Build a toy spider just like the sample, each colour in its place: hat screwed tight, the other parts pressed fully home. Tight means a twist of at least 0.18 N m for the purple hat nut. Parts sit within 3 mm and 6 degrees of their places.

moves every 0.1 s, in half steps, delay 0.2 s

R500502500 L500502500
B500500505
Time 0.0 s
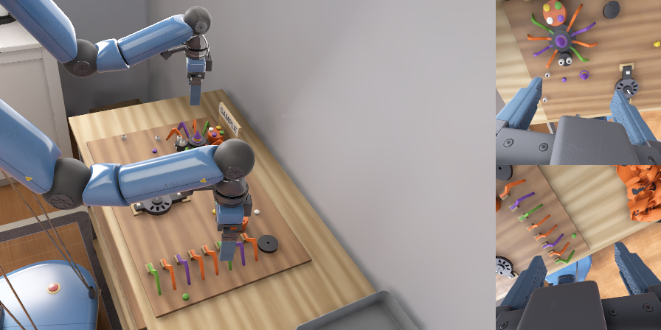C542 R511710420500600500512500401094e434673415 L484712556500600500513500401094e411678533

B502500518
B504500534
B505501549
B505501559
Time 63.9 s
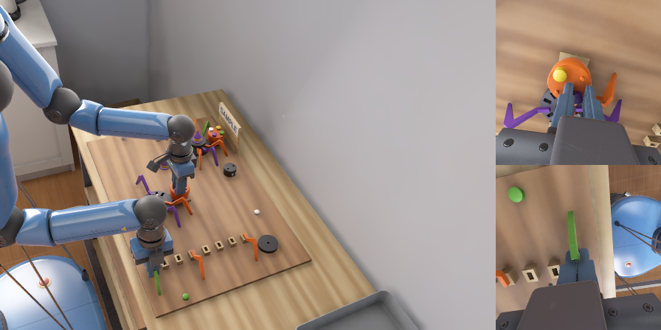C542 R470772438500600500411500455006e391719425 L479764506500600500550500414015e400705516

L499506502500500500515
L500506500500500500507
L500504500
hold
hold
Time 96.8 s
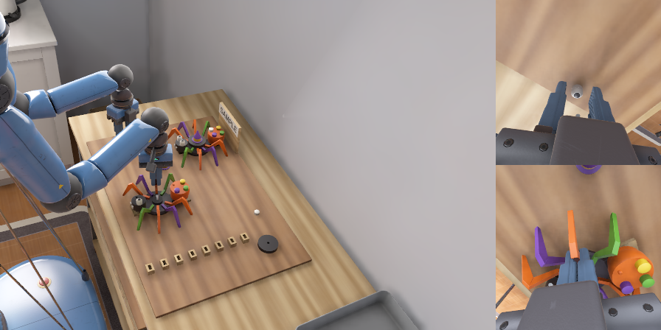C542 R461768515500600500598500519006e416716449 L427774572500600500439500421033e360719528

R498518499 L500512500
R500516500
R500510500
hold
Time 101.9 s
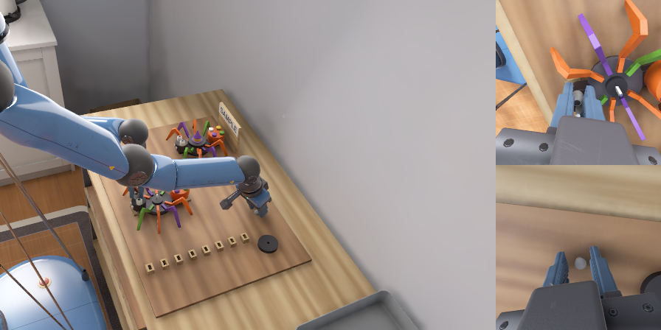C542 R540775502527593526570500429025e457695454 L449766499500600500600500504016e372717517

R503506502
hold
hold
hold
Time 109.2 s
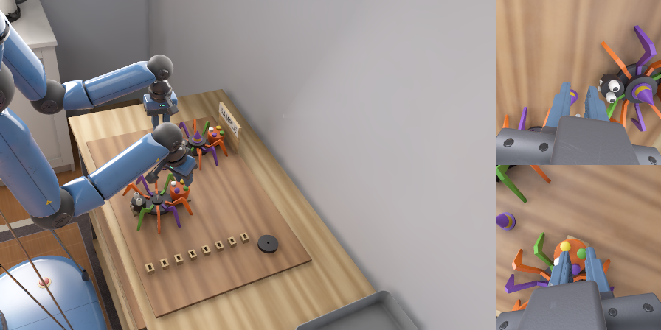C542 R486757507519594530585500447021e415718439 L458755561500600500593500538023e385713534

R610520436494538506540
R610520436494538506540
R610522436494540506537
R609526438495540504500
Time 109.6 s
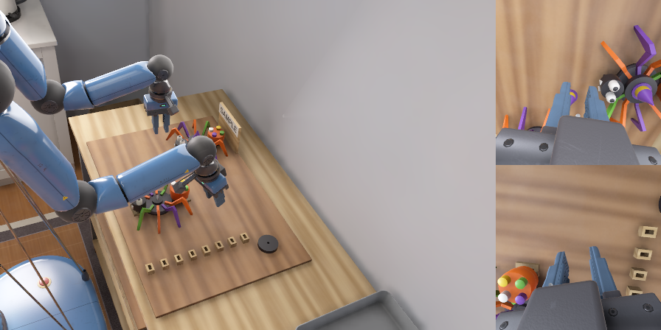C542 R513761492521596518563501422045e433712443 L459755561500600500593500538023e385713534

R607530439495538504500
R593532447497532505500
R580534456497528505500
R556530470498520503500
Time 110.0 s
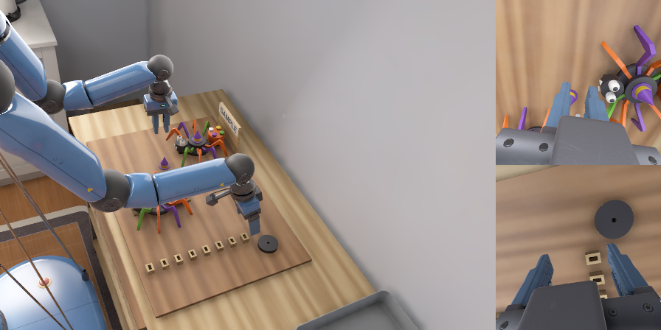C542 R534766480521597510540500409075e448705445 L459755561500600500593500538023e385713534

R531520483500510500500
R511512493498504499500
hold
hold
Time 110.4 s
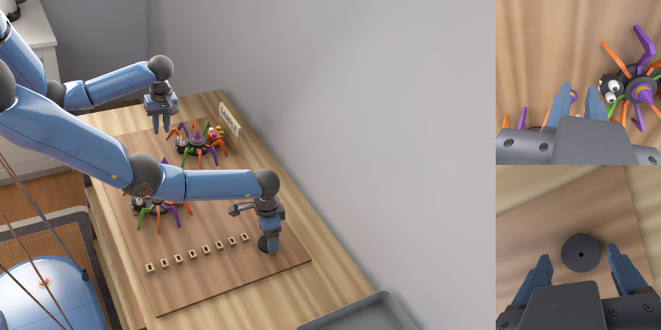C542 R547772472519598505526500403075e463692446 L459755561500600500593500538023e385713534

hold
hold
hold
R502510501
R503520502503500499500
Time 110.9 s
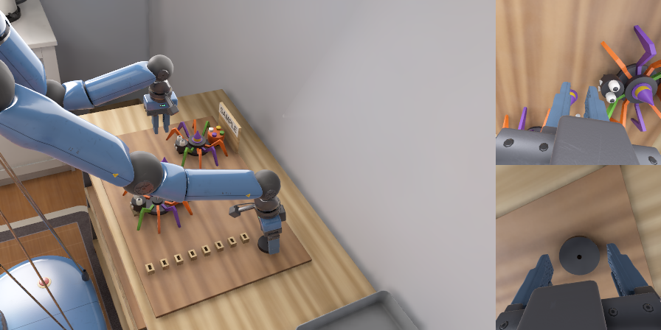C542 R547772472519598505525500403075e463692446 L459755561500600500593500538023e385713534

R502520501
R501518498
hold
hold
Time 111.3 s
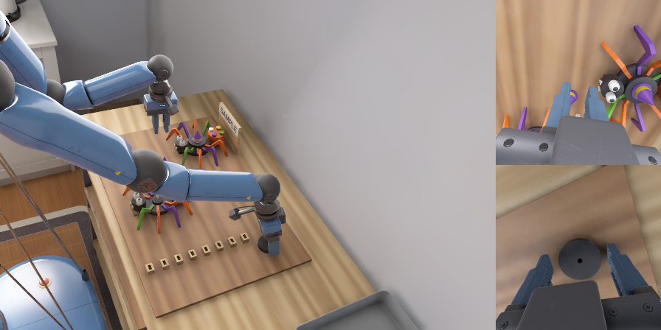C542 R548775472519598506525501403075e465690447 L459755561500600500593500538023e385713534

hold
R500504500500500500460
R500504500500500500460
R502504501500500500460
hold
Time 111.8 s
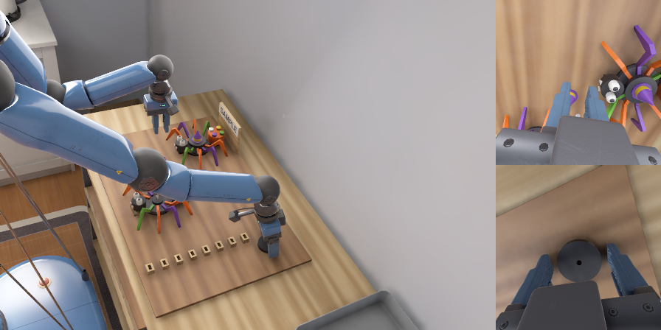C542 R548776472519598506525501403075e466689447 L459755561500600500593500538023e385713534

hold
R500502500500500500460
R500502500500500500490
R500502500500500500490
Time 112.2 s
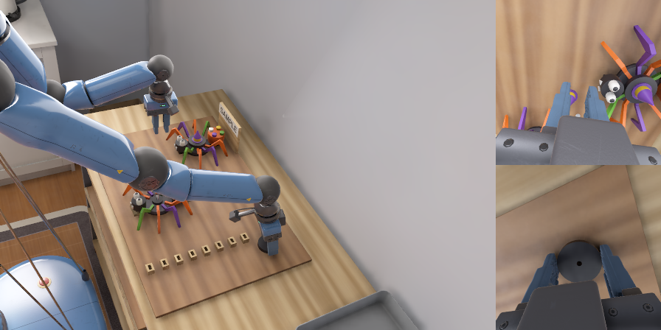C542 R548776472519598506525501403058e466689447 L459755561500600500593500538023e385713534

R500502500500500500490
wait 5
R499486502
R491470504
R470464513
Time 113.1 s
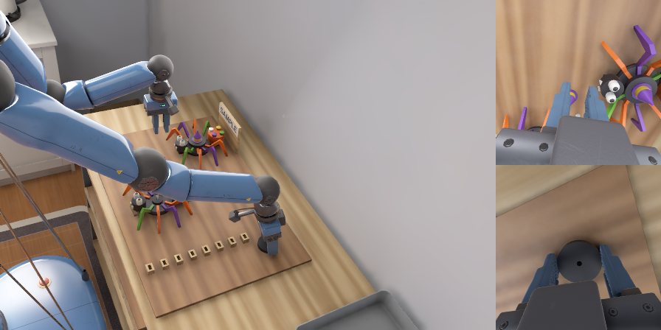C542 R548776472519598506525501403058e466689447 L459755561500600500593500538023e385713534

R450460520
R425462526
R401468536
R386476543
